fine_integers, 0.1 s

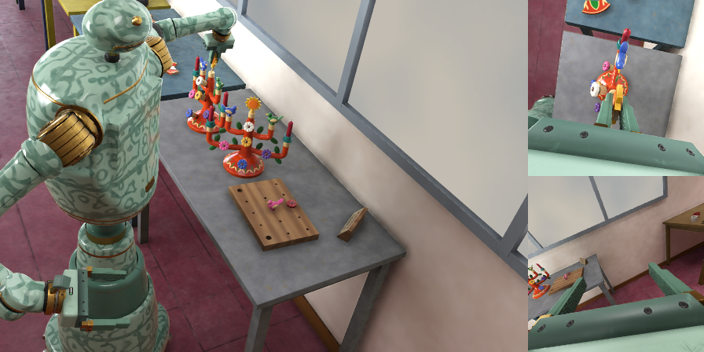R 288 -475 1143, 84 50 -21, 48 -87 -12, 110. L 79 755 1104, -20 23 -95, 75 66 0, 13. Base. Camera 643 -1185 2112, -11 79 -61, 96 25 15
28832,-47477,114306,-21235,-4451,-16637,11000,7869,75503,110352,-11701,-26002,-1806,1263,0,0,0

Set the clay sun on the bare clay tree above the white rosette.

28869,-47488,114293,-21236,-4451,-16633,11000,7663,75543,109664,-11674,-25969,-1888,968,1,-7,-1
